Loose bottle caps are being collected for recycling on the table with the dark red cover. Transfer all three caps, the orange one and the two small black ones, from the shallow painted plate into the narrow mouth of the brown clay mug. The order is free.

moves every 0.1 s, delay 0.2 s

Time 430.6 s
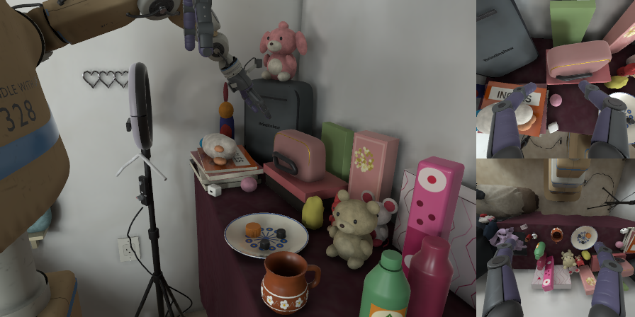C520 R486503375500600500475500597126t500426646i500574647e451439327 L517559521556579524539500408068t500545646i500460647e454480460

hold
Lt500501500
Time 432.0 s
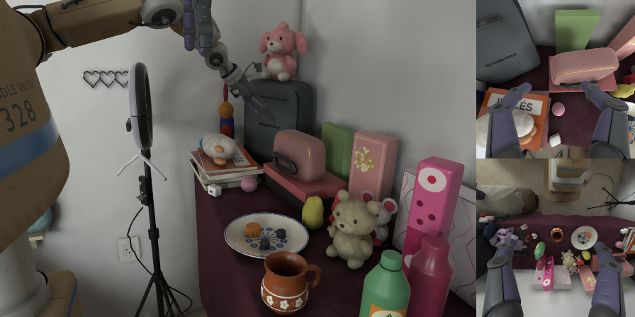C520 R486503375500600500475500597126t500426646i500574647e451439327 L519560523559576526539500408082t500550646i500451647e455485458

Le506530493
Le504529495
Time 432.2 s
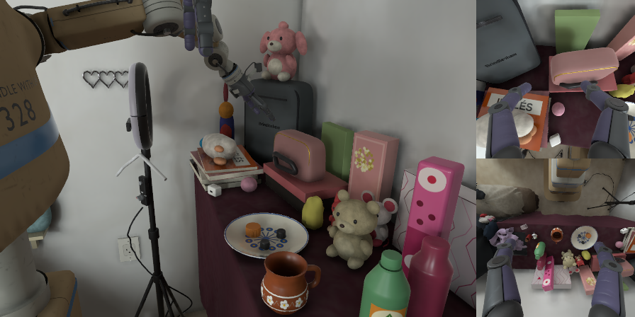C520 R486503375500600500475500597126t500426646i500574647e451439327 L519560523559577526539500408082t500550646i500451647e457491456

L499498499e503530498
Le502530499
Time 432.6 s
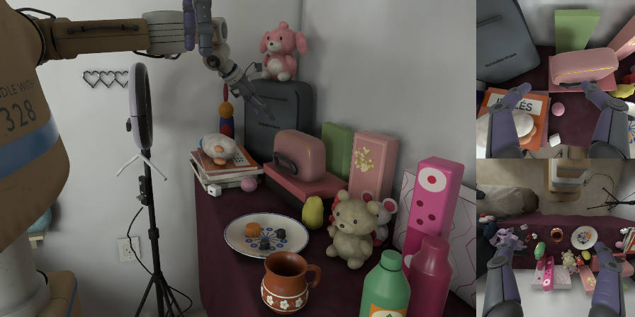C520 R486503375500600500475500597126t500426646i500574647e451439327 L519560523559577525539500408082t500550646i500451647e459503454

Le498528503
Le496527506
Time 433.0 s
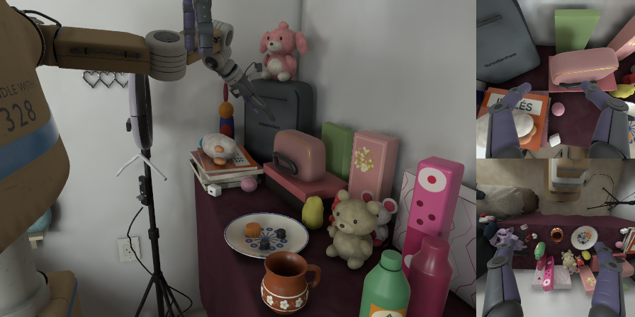C520 R486503375500600500475500597126t500426646i500574647e451439327 L519560523559577525540500408082t500550646i500451647e458514455

Le493525508
Le491525510
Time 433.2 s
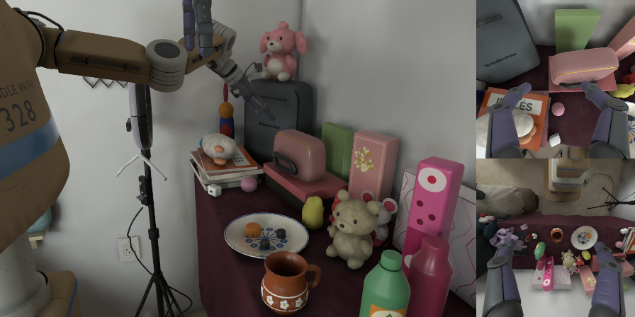C520 R486503375500600500475500597126t500426646i500574647e451439327 L519560523559577525540500408082t500550646i500451647e456519456

L499497498e492520507
hold
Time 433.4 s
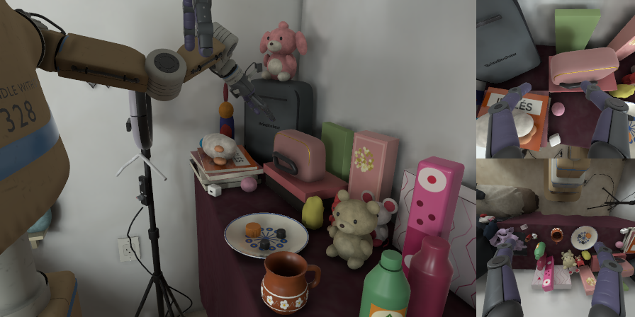C520 R486503375500600500475500597126t500426646i500574647e451439327 L519560523559577525540500408082t500550646i500451647e455525458

hold
hold
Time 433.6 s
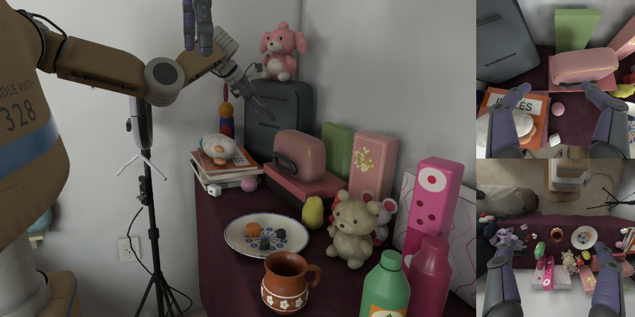C520 R486503375500600500475500597126t500426646i500574647e451439327 L519560523559577525540500408082t500550646i500451647e453527459

hold
Le496508504
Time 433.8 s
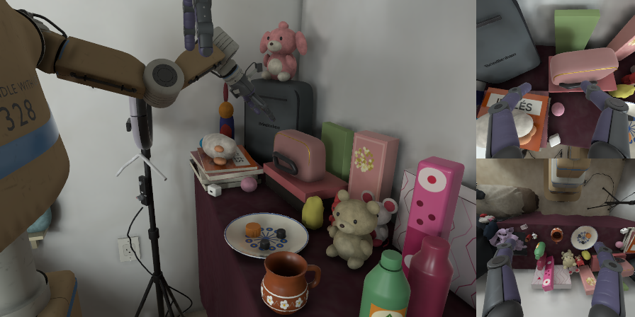C520 R486503375500600500475500597126t500426646i500574647e451439327 L519560523559577525539500408082t500550646i500451647e453528459

Le491518509
Le487524511
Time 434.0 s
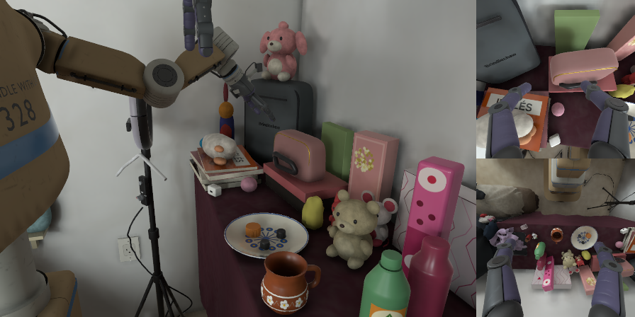C520 R486503375500600500475500597126t500426646i500574647e451439327 L519560523559576526539500408082t500550646i500451647e453529460

Le486524510
Le486521508
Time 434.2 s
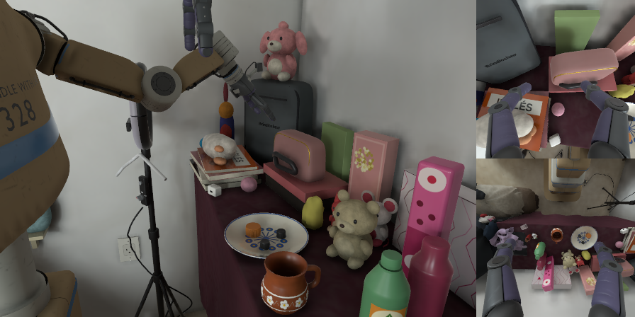C520 R486503375500600500475500597126t500426646i500574647e451439327 L519560523559577526540500408082t500550646i500451647e450534463

Le488518506
Le489516505
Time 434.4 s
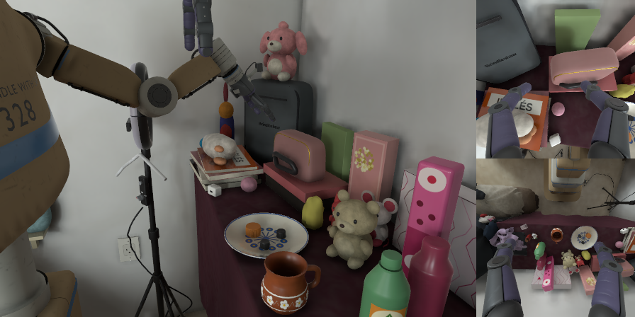C520 R486503375500600500475500597126t500426646i500574647e451439327 L519560523559577526539500408082t500550646i500451647e446539465

Le490514504
Le491511503
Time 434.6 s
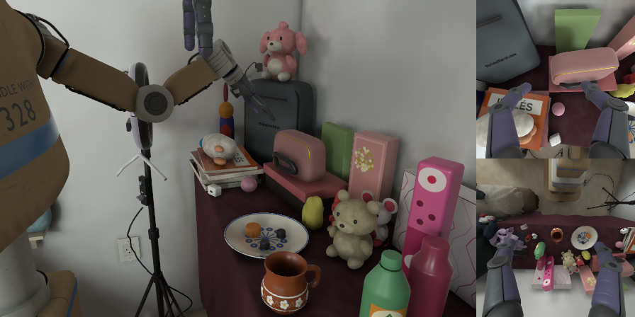C520 R486503375500600500475500597126t500426646i500574647e451439327 L519560523559577526539501408082t500550646i500451647e444542466

Le492509503
Lt500498500i500501500e493507503
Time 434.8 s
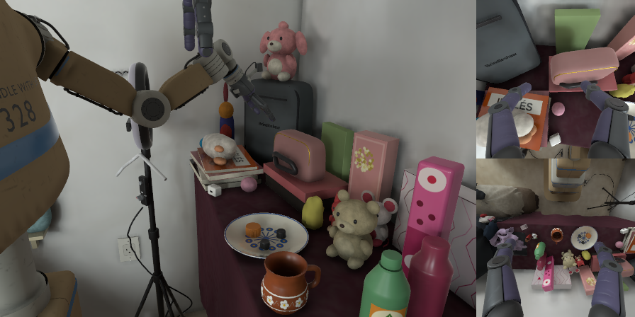C520 R486503375500600500475500597126t500426646i500574647e451439327 L519560523559577526540501408082t500550646i500451647e441545467

L498500494t500487500i500512500
L498503487500502499500t500488500
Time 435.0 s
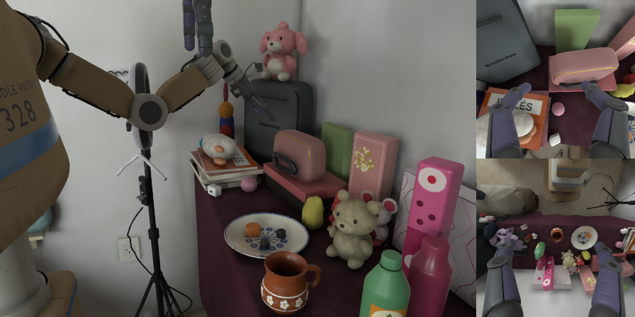C520 R486503375500600500475500597126t500426646i500574647e451439327 L519560523559577526540501408082t500550646i500451647e440547468

L496508476500504500500i500512500
L494513464500505501500t500496500i500505500
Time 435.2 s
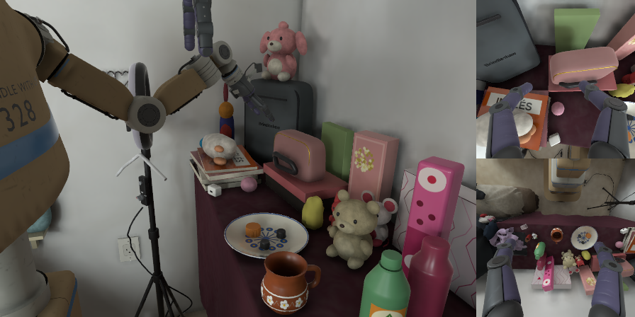C520 R486503375500600500475500597126t500426646i500574647e451439327 L518561521559577525539500408065t500541646i500459647e439548467

L493517455499506502500t500496500i500505500
L493519452499507502500i500506499
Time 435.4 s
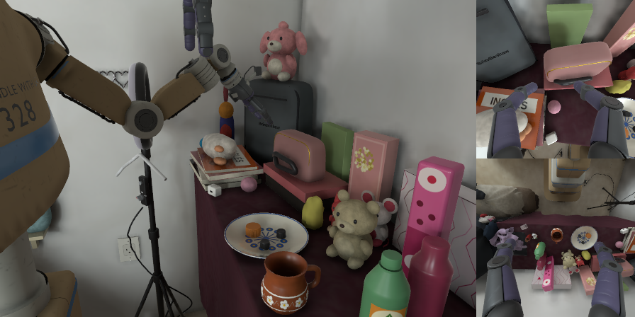C520 R486503375500600500475500597126t500426646i500574647e451439327 L517564514560577523536501407058t500538646i500463647e437552464

L493519451499507502500t500486497i500522495
L493519452500507502500t500493499i500510498
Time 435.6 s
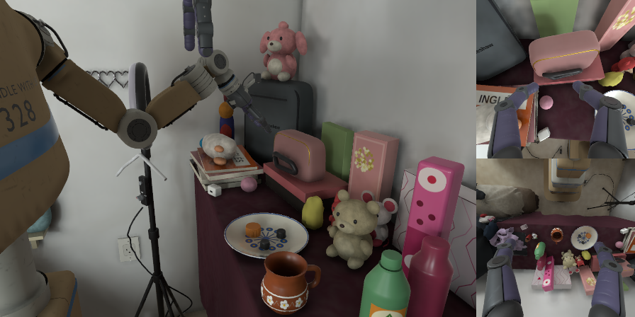C520 R486503375500600500475500597126t500426646i500574647e451439327 L516568503559578520531500405053t500535646i500466647e433557459

L492519451500507502500t500501501i500496501
L492520450499507501500t500507502
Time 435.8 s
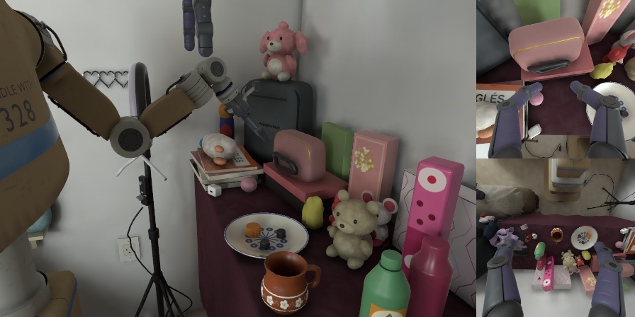C520 R486503375500600500475500597126t500426646i500574647e451439327 L515572493559579517526501404033t500527644i500478644e430561456

L492520451499506501500
L493520453499506502500t500502500
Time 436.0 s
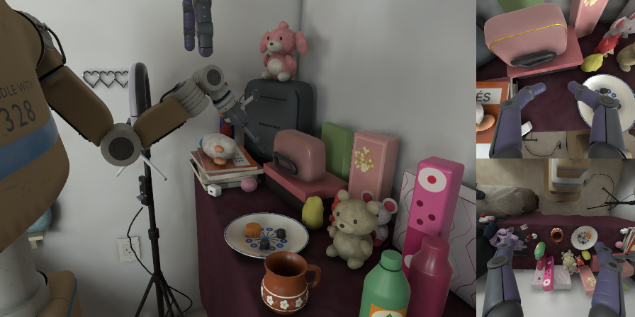C520 R486503375500600500475500597126t500426646i500574647e451439327 L514577483559579514521501402045t500532646i500470646e426565452

L493523454500506502500i500499500
L493525455499506502500
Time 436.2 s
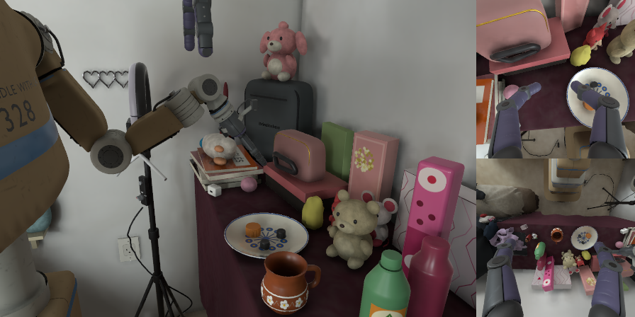C520 R486503375500600500475500597126t500426646i500574647e451439327 L512582473559580511517501402050t500534646i500467647e422567449

L494528457499507501500
L494531460499508502500e484507480
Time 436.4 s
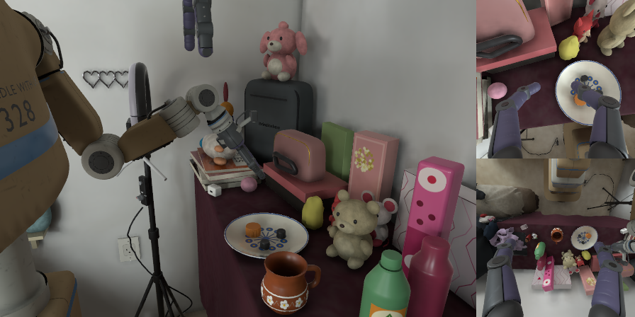C520 R486503375500600500475500597126t500426646i500574647e451439327 L511588463558581508513501401051t500534646i500467647e418569447

L495533467500507502500e485506484
L496532478e488504487
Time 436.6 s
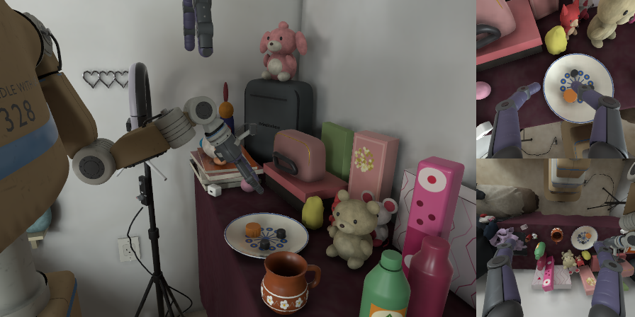C520 R486503375500600500475500597126t500426646i500574647e451439327 L510595454557582505508501400051t500534646i500467647e414571443

L497527487499502500500e492503488
L498518493e495501492
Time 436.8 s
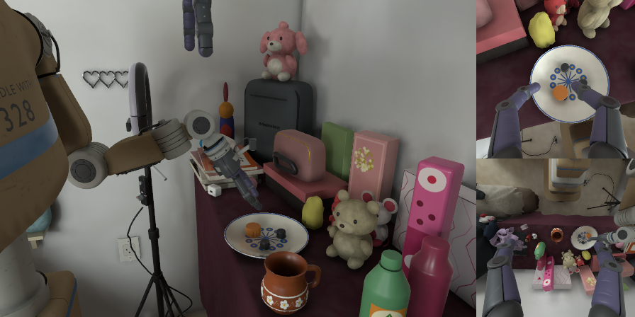C520 R486503375500600500475500597126t500426646i500574647e451439327 L510602450557582503505501400051t500534646i500467647e412572441

L499508498e498500496
L499502500e500500498
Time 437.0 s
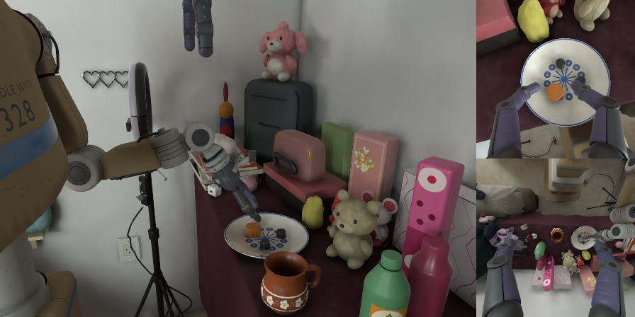C520 R486503375500600500475500597126t500426646i500574647e451439327 L509606448556582502504500400051t500534646i500467647e410572439

L499499500e501500499
Le501500499
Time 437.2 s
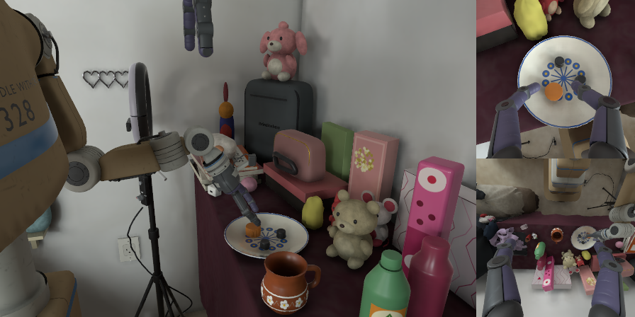C520 R486503375500600500475500597126t500426646i500574647e451439327 L509607448557582502504500400051t500534646i500467647e410572438

hold
hold
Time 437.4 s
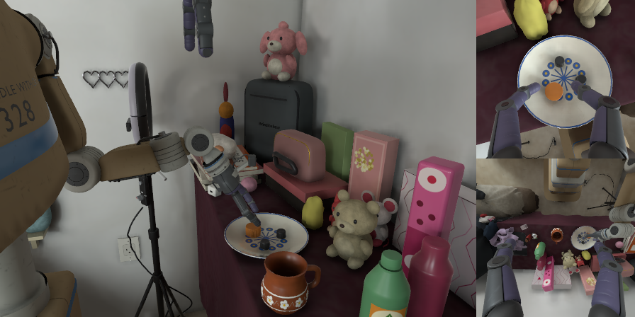C520 R486503375500600500475500597126t500426646i500574647e451439327 L509607448557582502504500400051t500534646i500467647e410572438

L498501500
L495507502
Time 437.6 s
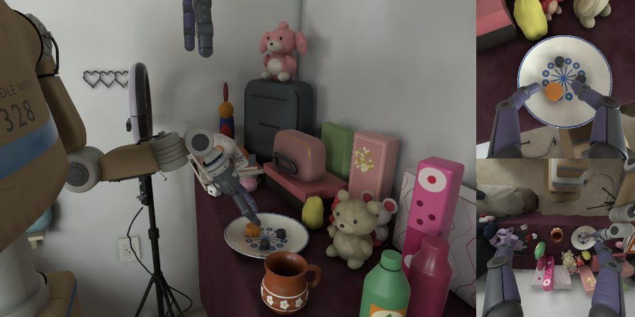C520 R486503375500600500475500597126t500426646i500574647e451439327 L509607448557582502504500400051t500534646i500467647e410572438

L494513503
L495518502t500499500i500501500
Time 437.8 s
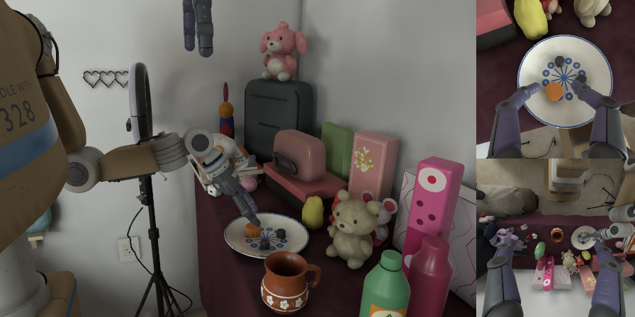C520 R486503375500600500475500597126t500426646i500574647e451439327 L509609448557582502504500400051t500534646i500467647e409573438

L497518501t500497499i500504499
L498512500t500494499i500509498
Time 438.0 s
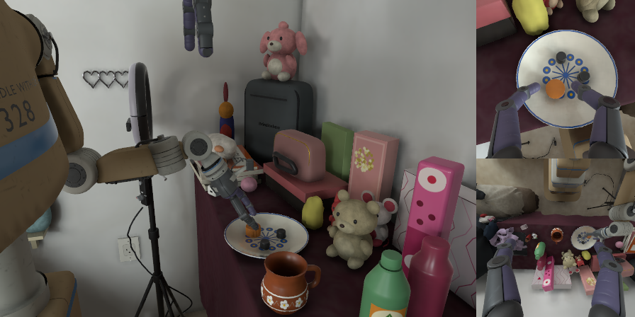C520 R486503375500600500475500597126t500426646i500574647e451439327 L508613449556583502504500400050t500534646i500467647e408573437

L499506499t500498500i500503500
Lt500495499i500507499
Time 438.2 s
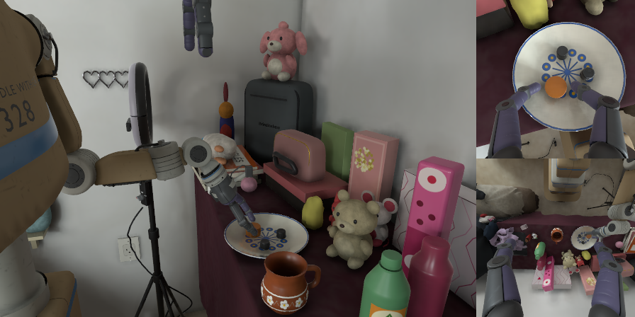C520 R486503375500600500475500597126t500426646i500574647e451439327 L508616449557582502504500400045t500531646i500470646e408573436

L499499500t500501501i500498501
Lt500500501i500500501
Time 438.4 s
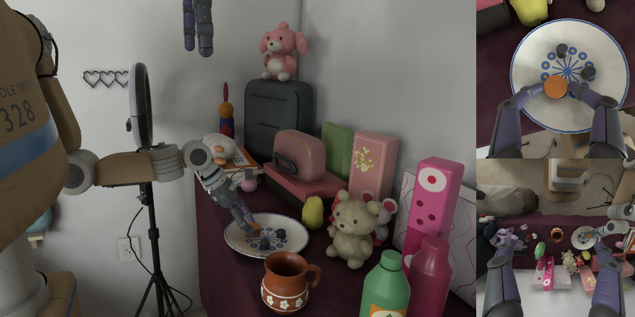C520 R486503375500600500475500597126t500426646i500574647e451439327 L508616449557582502504500400039t500529645i500473646e407573436

Lt500497501i500503501
Lt500495500
Lt500494500i500505500
